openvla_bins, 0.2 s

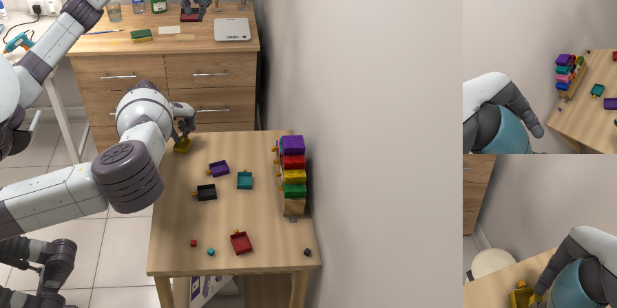R -167 -62 1483, 0 72 69, 81 -41 42, 3, tips 21 41 153, 24 73 155, 9 56 81. L -114 -442 1372, 0 72 69, -83 -38 40, 11, tips 21 -35 153, 23 -80 154, 9 -54 92. Base. Camera 1834, -1 -72 -69

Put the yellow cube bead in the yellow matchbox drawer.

128 132 131 128 128 128 0 128 128 128 128 128 128 128 128 128 128 128 128 128 128 128 24 128 128 128 128 128 128 128 128 128 128 128 128
